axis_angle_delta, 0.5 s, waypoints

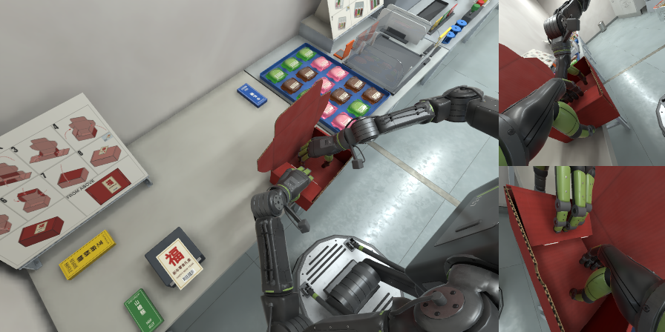R 445 -46 797, 0 0 -100, 73 69 0, 57, tips 15 11 125, 21 83 125, 4 83 125, -12 83 121, -28 85 109. L 399 83 838, 5 -30 -95, -13 94 -31, 68, tips 15 -6 124, 21 -89 125, 4 -89 125, -12 -89 122, -28 -91 109. Base. Camera 249 422 1597, 37 -31 -87, -64 -77 0

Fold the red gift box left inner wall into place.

right position: -0.4 -0.2 -1.2; rotation: -0.55 0.54 -0.64 0.5; gripper: 5.4; thumb: 0.2 0.2 0.0; index: 0.0 -0.1 0.0; middle: -0.1 0.2 0.1; ring: 0.0 0.0 0.0; little: 0.0 0.0 0.0
left position: 0.3 -0.5 0.8; rotation: 0.75 0.61 -0.26 0.1; gripper: 6.0; thumb: 0.0 -0.8 0.0; index: 0.0 0.2 0.0; middle: 0.0 0.0 0.0; ring: 0.0 0.9 0.0; little: 0.1 1.1 0.0
base: 0.0 0.0 0.0
